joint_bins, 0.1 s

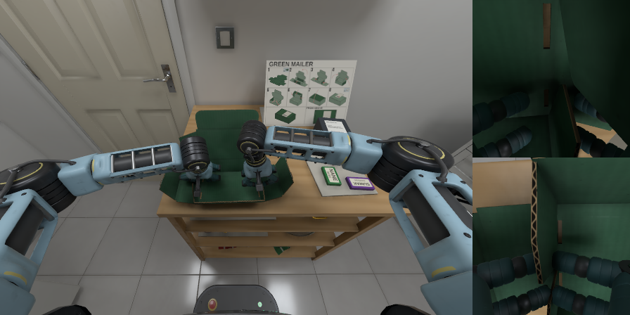R joints 84 25 -91 100 -102 98 164, 451 -85 30, 6 -21 -98, 0 98 -21, 0, tips 19 -7 108, 19 7 108, -19 7 108, -19 -7 108. L joints 76 39 -88 112 -125 89 166, 491 130 13, 36 12 -92, -6 99 11, 36, tips 19 27 111, 19 -26 110, -19 -26 110, -19 26 110. Torso joints 663. Base. Head 0 47. Camera 134 0 502, 68 0 -73, 0 -100 0

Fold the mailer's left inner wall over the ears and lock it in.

128 128 128 128 128 128 128 0 128 128 128 128 128 128 128 128 128 128 128 128 129 128 131 129 134 131 127 82 128 128 128 128 128 128 128 128 128 128 128 128 128 128 128 128 128 128
